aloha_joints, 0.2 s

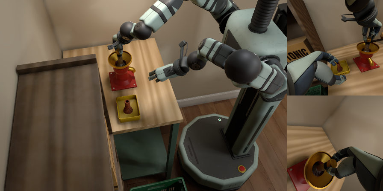R joints 135 -10 19 79 60 -38 49, 568 -209 1006, 1 0 -100, 27 -96 0, 21, tips 13 23 104, 20 57 105, 5 56 105, -9 37 46. L joints 136 19 65 135 54 24 49, 433 -9 1024, 14 -55 -82, -97 -23 -1, 42, tips 13 -12 104, 20 -66 105, 5 -66 105, -9 -34 55. Torso joints 700. Base. Camera 623 716 1833, -11 -61 -78, -98 20 -2
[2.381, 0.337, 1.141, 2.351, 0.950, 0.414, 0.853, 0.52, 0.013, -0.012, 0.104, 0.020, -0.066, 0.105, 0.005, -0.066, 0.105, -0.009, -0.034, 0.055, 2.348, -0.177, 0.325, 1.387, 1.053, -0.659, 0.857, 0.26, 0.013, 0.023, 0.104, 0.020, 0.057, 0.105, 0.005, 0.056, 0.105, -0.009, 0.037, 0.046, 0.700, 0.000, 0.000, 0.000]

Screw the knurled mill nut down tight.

[2.380, 0.339, 1.141, 2.352, 0.950, 0.415, 0.852, 0.52, 0.013, -0.012, 0.104, 0.020, -0.066, 0.105, 0.005, -0.066, 0.105, -0.009, -0.034, 0.055, 2.336, -0.190, 0.317, 1.360, 1.067, -0.685, 0.861, 0.09, 0.012, 0.023, 0.104, 0.019, 0.057, 0.105, 0.006, 0.056, 0.105, -0.009, 0.036, 0.047, 0.700, 0.000, 0.000, 0.000]
